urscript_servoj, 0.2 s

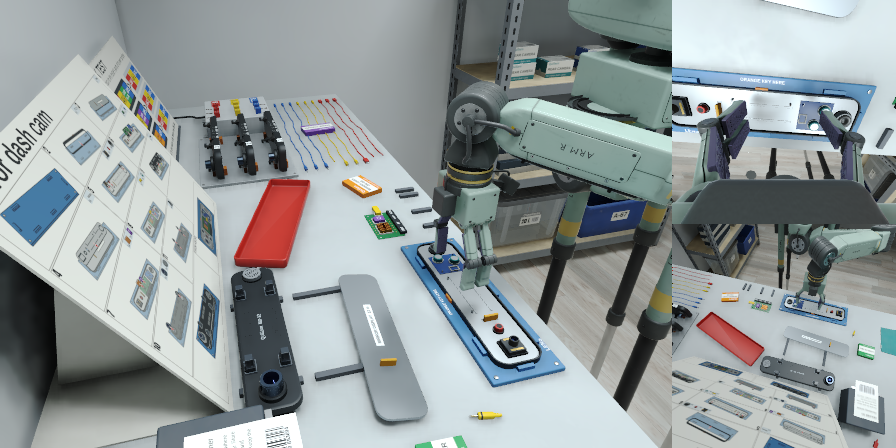R joints -87 103 68 127 66 99 131, 553 120 55, 0 0 -100, 8 -100 0, 90. Torso joints 539. Base. Camera 888 676 507, -21 -83 -52, -97 25 -2
servoj([-1.5135, 1.7932, 1.1858, 2.2165, 1.1574, 1.7278, 2.2808])
rq_move(63)
set_torso([0.539])
set_base([0.000, 0.000, 0.0000])

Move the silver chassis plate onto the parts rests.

servoj([-1.5711, 1.7842, 1.2146, 2.1969, 1.1881, 1.7235, 2.3586])
set_base([0.000, 0.000, 0.0002])
